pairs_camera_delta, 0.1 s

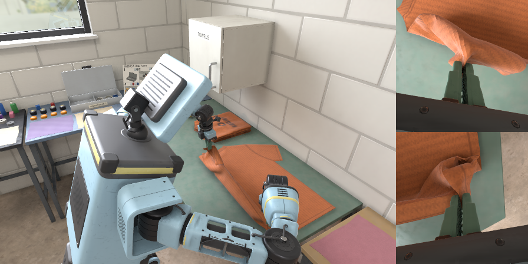R 293 368 1041, 3 85 53, 48 45 -75, 4. L 59 78 1356, 13 80 58, 48 46 -75, 4. Base. Camera 950, -1 -85 -52

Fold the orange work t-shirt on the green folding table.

R: position x=+12 y=-3 z=+6 rotation rx=-0.3 ry=-0.4 rz=+0.4 grip=-2 | L: position x=+25 y=-7 z=+13 rotation rx=+0.0 ry=+0.2 rz=-0.3 grip=-3 | base forward=+0 left=+0 turn_left=+0.0
